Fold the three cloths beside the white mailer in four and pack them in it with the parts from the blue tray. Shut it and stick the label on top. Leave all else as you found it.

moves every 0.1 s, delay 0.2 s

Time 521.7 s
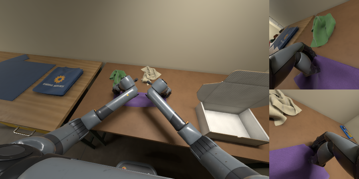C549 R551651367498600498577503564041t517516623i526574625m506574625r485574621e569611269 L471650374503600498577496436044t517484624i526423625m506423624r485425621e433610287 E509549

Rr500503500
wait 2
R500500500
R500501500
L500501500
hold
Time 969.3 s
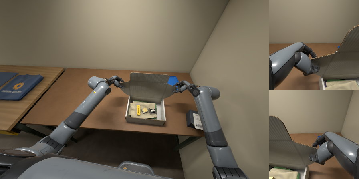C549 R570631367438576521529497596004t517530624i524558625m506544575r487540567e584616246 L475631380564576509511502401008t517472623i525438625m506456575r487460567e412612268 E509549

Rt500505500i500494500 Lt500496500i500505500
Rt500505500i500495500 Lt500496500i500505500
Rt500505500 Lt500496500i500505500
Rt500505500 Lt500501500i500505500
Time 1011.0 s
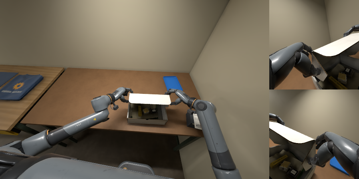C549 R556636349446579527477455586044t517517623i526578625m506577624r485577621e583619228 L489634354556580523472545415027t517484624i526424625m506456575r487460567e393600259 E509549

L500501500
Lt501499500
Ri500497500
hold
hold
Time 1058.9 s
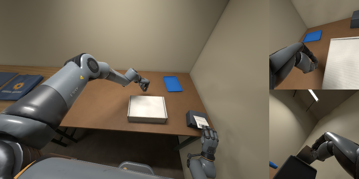C549 R609653307524513596503401513000t517541623i524553624m506554624r487552620e566618201 L521652386508599488422499438000t514462622i524453624m506456569r487459562e453553322 E509549

R485482502498497500500
R480483504498497500500
R475486505498497501500
R471488506e493495489
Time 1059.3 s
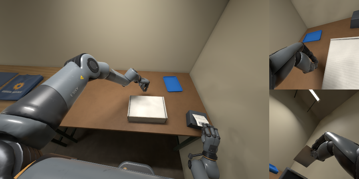C549 R603647308521515597503401515000t517541623i524553624m506554624r487552620e564615193 L521652386508599488422499438000t514462622i524453624m506456569r487459562e453553322 E509549

R474492505499498500500e500495491
R481495505499498500500e501497495
R490498503
hold
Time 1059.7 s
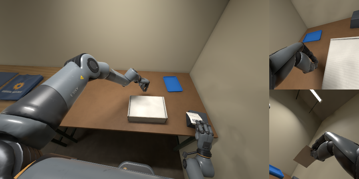C549 R592643310518518597503402517000t517541623i524553624m506554624r487552620e562613190 L521652386508599488422499438000t514462622i524453624m506456569r487459562e453553322 E509549

hold
hold
R492498502499499500500
R484496505
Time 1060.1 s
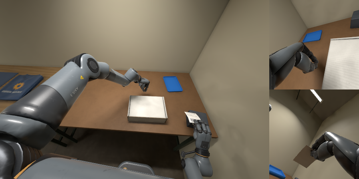C549 R591643311517518597503402518000t517541623i524553624m506554624r487552620e562613189 L521652386508599488422499438000t514462622i524453624m506456569r487459562e453553322 E509549

R475495509498498500500e498499497
R468494512497497500500e499498496
R466495513497498500500e496499498
R466495513497498501500e497500500
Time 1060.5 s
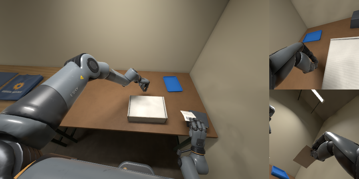C549 R581641314515521597503402521000t517541623i524553624m506554624r487552620e560613188 L521652386508599488422499438000t514462622i524453624m506456569r487459562e453553322 E509549

R467496514496497501500e499501501
R467496515496497500500e500502503
R467497516497498500500e499504506
R468498516497498500500e501504508
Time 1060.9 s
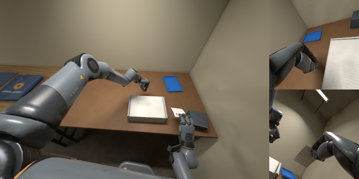C549 R564639321511527596503404526000t517541623i524553624m506554624r487552620e559613189 L521652386508599488422499438000t514462622i524453624m506456569r487459562e453553322 E509549

R468499518497497501500e502505510
R468500519496498501500e502506512
R468500521496498500500e500508515 Li500498500
R468501522496498500500e498509517 Li500498500
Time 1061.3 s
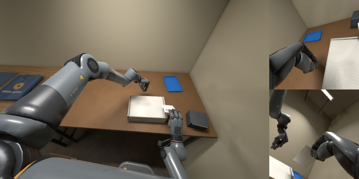C549 R552639328508531595503405530000t517541623i524553624m506554624r487552620e559616194 L521652386508599489422499438000t514462622i524452624m506456569r487459562e453553322 E509549

R469502523496498500500e496509520
R469502523496499500500e496508522
R470503523496499501500e496508522
R471505522496498501500e496508523
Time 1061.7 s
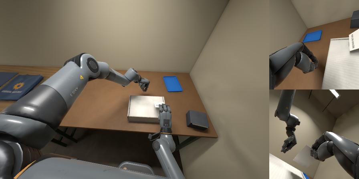C549 R537640339506536593502407536000t517541623i524553624m506554624r487552620e558620202 L521652386508599489422499438000t514462622i524453624m506456569r487459562e453553322 E509549

R473507519496498500500e497506522
R476509516496499500500e499505521
R481511512496499500500e502504518
R487513508496500500500e504503514
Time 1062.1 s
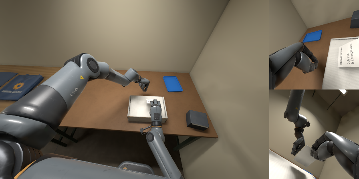C549 R525644347504541591502409541000t517541623i524553624m506554624r487552620e556622212 L521652386508599489422499438000t514462622i524453624m506456569r487459562e453552322 E509549

R494509503t502511496i499492496m500495498r500501500
hold
hold
hold
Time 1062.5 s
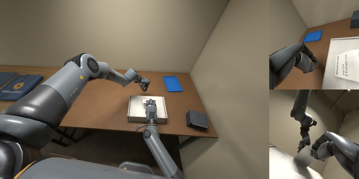C549 R523647348505544590502410544000t517541623i524553624m506554624r487552620e557623216 L521652386508599488422499438000t514462622i524453624m506456569r487459562e453552322 E509549

hold
R500501499 L500499498
R500502498e505500501 L501498496500501500500
R500502498e507500501 L501497495
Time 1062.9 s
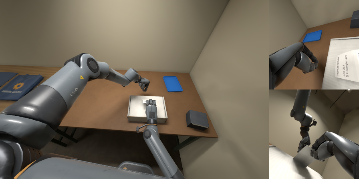C549 R523647348504544590502410544000t517541623i524553624m506554624r487553620e557623216 L521652386508599489422499438000t514462622i524453624m506456569r487459562e453552322 E509549

R500501498e505499501 L501498494500502500500
R500502498499499501500e504499500 L501498494
R500503498e504500500 L501498494500502500500
R500502498e503500500 L500498495
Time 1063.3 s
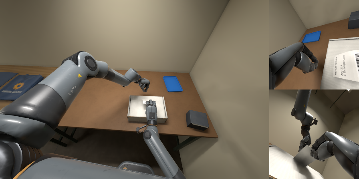C549 R523648347504545589502410545000t517541623i524553624m506554624r487553620e560623216 L521651383508599488420500440000t514462622i524453624m506456569r487459562e452551322 E509549

R499502498e502500500 L501498494500502500500
R500502498e503500500 L501499494
R500502498e503500500 L501499494500501500500
R500502498e503499500 L501499494500502500500
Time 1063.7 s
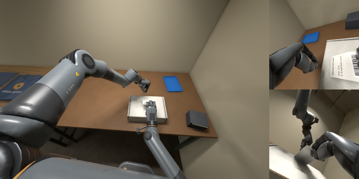C549 R523649346503545589502411545000t517541623i524553624m506554624r487553620e561623216 L522650381508599489419500442000t514462622i524453624m506456569r487459562e450549322 E509549

R500502498499500500500e503499500 L501499495
R500502498e504500500 L501500494500502500500
R500502498e503500500 L501500494
R500502498499500500500e502500500 L501500494500501500500
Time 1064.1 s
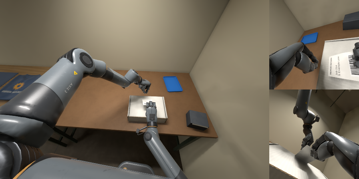C549 R523650345503545589502411545000t517541623i524553624m506554624r487553620e562623216 L522650379507599489417500444000t514462622i524453624m506456569r487459562e449548322 E509549

R500502498e502500499 L501500494500501500500
R500502498499500500500e502500499 L501500494500502500500
R500502498499500500500e502499499 L501500495
R500502498499500500500e502499500 L502501495500501499500
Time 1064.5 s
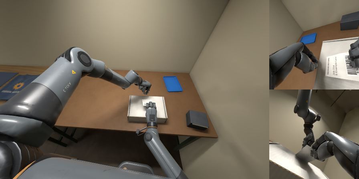C549 R523651345503546589502411546000t517541623i524553624m506554624r487553620e563623216 L522650376507599489416500445000t514462622i524453624m506456569r487459562e448548322 E509549

R500502499499500500500e501500499 L502502494500502500500
R500501499498500500500e499500498 L501502494
R500501499 L501502495500501500500
R500501498499500500500 L501502495
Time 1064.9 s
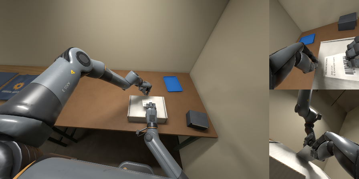C549 R523652344503548588502412548000t517541623i524553624m506554624r487553620e564623215 L523651374507599489415500447000t514462622i524453624m506456569r487459562e447548322 E509549

R500502499499500500500 L501502494500501500500
R500501499 L502502495500502500500
R500501499499500500500 L502503495
R500501499498500500500 L502503495500501500500
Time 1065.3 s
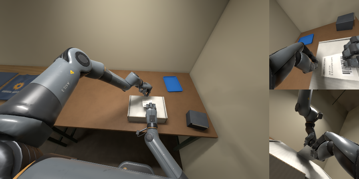C549 R523652344504549587502413549000t517541623i524553624m506554624r487553620e563623215 L524652372507599488414500449000t514462622i524453624m506456569r487459562e447549322 E509549

R500501499e501500500 L501503495500501500500
R499502499499500500500e504500501 L501503496500501500500
R500502499499500500500e503500500 L501503496500501500500
R500501499499500500500e502500500 L502503496500502500500
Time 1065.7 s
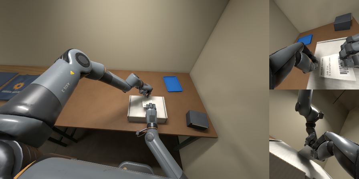C549 R523653343504551586502414551000t517541623i524553624m506554624r487553620e564622215 L524653370507599488413500450000t514462622i524453624m506456569r487459562e447550322 E509549

R500501499499500500500e503500500 L501504495
R499501499499500500500e503500501 L501504495i500498500
R500500500499500500500e502499501 L501503497i500498500
R500500500e501499500 L501500499500501499500
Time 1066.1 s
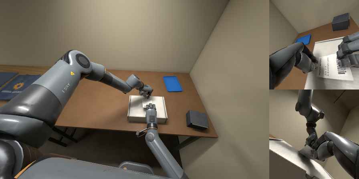C549 R522654343504553585502415553000t517541623i524553624m506554624r487553620e565622215 L525655368506599488413500451000t514462622i524453624m506456569r487459562e446551322 E509549

Re501500500
L500500500500500500500
Ri499493498m500494497
L500501499
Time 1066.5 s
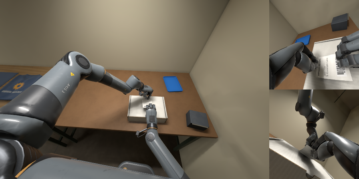C549 R523654343504553585502415553000t517541623i524553624m506554624r487553620e565622215 L525655368507599488412500452000t514462622i524453624m506456569r487459562e446552322 E509549

L500502498
L500504498
L500504498
L500504498
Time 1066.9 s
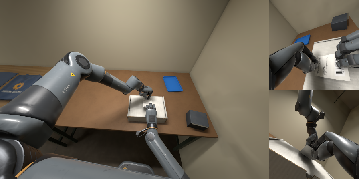C549 R523654343504553585502415553000t517541623i524553624m506553624r487553620e565622215 L525656367507599488412500452000t514462622i524453624m506456569r487459562e446552322 E509549

L500504498
L501504498
L501504498
L500504499
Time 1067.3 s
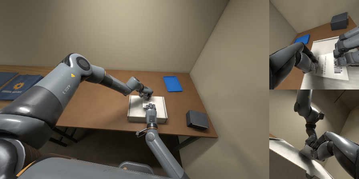C549 R523654343504553585502415553000t517541623i524553624m506553624r487553620e565622215 L525658367507599488412500452000t514462622i524453624m506456569r487459562e446554322 E509549

L500504500
L500504500
L500505499
L500500500t501494499i500501499
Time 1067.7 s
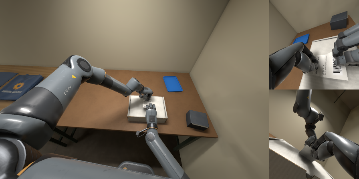C549 R523654343504553585502415553000t517541623i524553624m506553624r487553620e565622215 L525659367507599488412500452000t515462622i524453624m506456569r487459562e446555322 E509549

Lt502491497i500504497m500500498r500499498
Lt502491497i500504497m500500497r500500497
Lt502492497i500503498m500500497r500500497
Li500502498m500500497r500499497
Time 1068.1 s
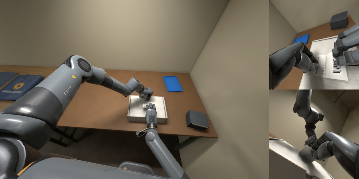C549 R523654343504553585502415553000t517541623i524553624m506553624r487553620e565622215 L525659366507599488412500452000t514461622i523454623m506456567r487458560e446555322 E509549

Lt502493497i500502498m500499498r500499498
Lt501496498i500499499m500499498r500499498
L500501499t501500500i501495501m500499500r500499500
Lm500500502r500501502
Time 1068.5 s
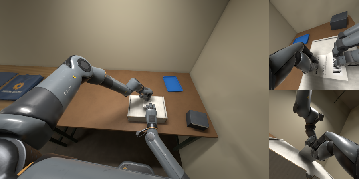C549 R523654343504553585502415553000t517541623i524553624m506553624r487553620e565622215 L525659366507599488412500452000t514462622i523454623m506455564r486457557e446555322 E509549

L500502499m500501503r500501503
Ri499492496m500495497 L500503500t501496499i500499499m500501503r500501503
Lt502492497i500503497m500500501r500500501
Lm500500498r500500499
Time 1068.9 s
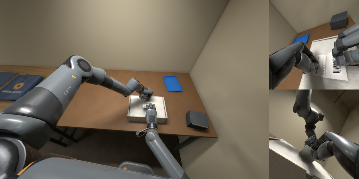C549 R523654343504553585502415553000t517541623i524553624m506553624r487553620e565622215 L525659366507599488412500452000t514462622i524453624m506456567r487458559e446555322 E509549

L500502500r500499498
Li500504498m500500497r500499498
Lt502494499m500499498r500499498
Lt501506503i500495503m500500510r500502509
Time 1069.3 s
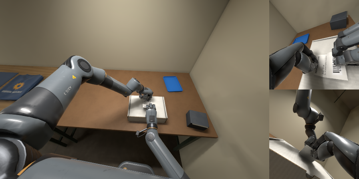C549 R523654343504553585502415553000t517541623i524553624m506553624r487553620e565622215 L525659366507599488412500452000t514459620i524452623m506456565r486457558e446555322 E509549

L500502500t502505502i500496502
Lt502503502
Lt502500501i500498501
hold
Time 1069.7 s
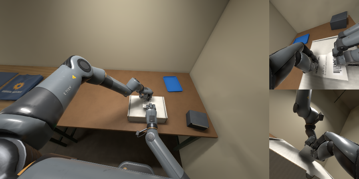C549 R523654343504553585502415553000t517541623i524553624m506553624r487553620e565622215 L525659367507599488412501452000t515461622i524450624m506456574r487459566e446555322 E509549

Rt501509497i500494498m500496498 Lt501499501
Rt500503499i500498499m500499499 Lt501498501
Rt500499500i500501500m500501500 L500503499
Rt500499500i500501500m500501500r500502500 L500503499t502499500i500504499
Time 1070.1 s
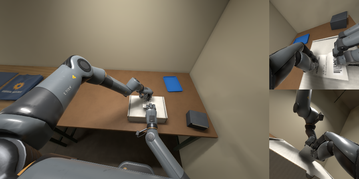C549 R523654343504553585502415553000t517540623i524554624m506554624r487553620e565622215 L525659367507599488412500452000t515460623i524448625m506456575r487459567e446555322 E509549

Rt500498500i500502500m500502500r500503500 Lt502495498i499508497m500500498r500500498
Rt500498500i500503500m500503500r500503500 Lt503491496i499512495m500500497r500500497
Rt500494500i501505500m500506500r500505500 L501502499t503490497m500500497r500500497
Rt500489500i501508500m500509500r499509501 Lm500500497r500500497
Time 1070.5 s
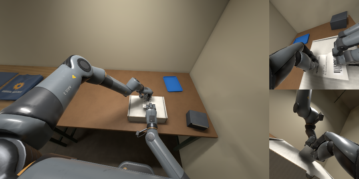C549 R523654343504553585502415553001t517538623i524556624m506556624r487555620e565622215 L525659367507599488412500452000t515460623i524451624m506456573r487459565e446555322 E509549

Rt501488500i501507500 Lm500500497r500500497
Rt501490501m500504501 Lt503493498i500506498m500500497r500500497
Ri500502501r500502500 Lt502498499i500501499m500500497r500500497
Rt500497500r500501500 Lm500500497r500499498
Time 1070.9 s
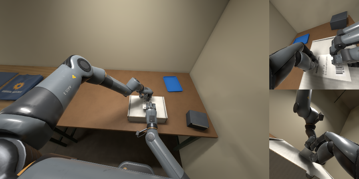C549 R523654343504553585502415553023t517525623i525564624m506564624r486564621e565622215 L525659367507599488412500452000t515459623i524451625m506456569r487459561e446555322 E509549

Ri500501500 L500503499t502499499i500501499m500500499r500499500
Rt499500500 Li500499500m500501502r500500502
Rt499502500 L500502499t502497499i500499500m500501504r500501503
R500500498t499503500 L500502499m500500503
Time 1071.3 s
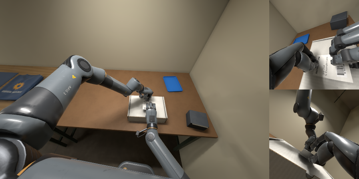C549 R523654343504553585502415553025t517524623i525565624m506565625r486565621e565622215 L525659367507599488412500452000t515461623i524452624m506456568r487459561e446555322 E509549

R500500495499500500500 Lr500500501
R500499490498500500500t500503500 L500503499i500500499
R500497486498501500500 Lt501496499m500500499r500499499
R499497484498500500500t500503500 L499502500t501494498i500502499r500500499
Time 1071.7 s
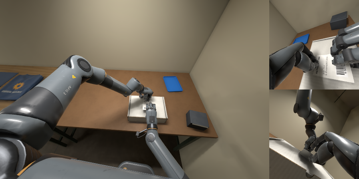C549 R523654340504554584502416554022t517526624i525565624m506565625r486565621e565622213 L526659366507599488412500452000t516461623i524452624m506456570r487459562e446555322 E509549

R499496484498500500500t500503500 Lt501491497i500505498m500500497r500500498
R500496486 Lt501494498i500502499m500500497r500500497
R500496487 Lt501496499i500499500m500500497
R501497487 Lt501498499i500497500r500499499
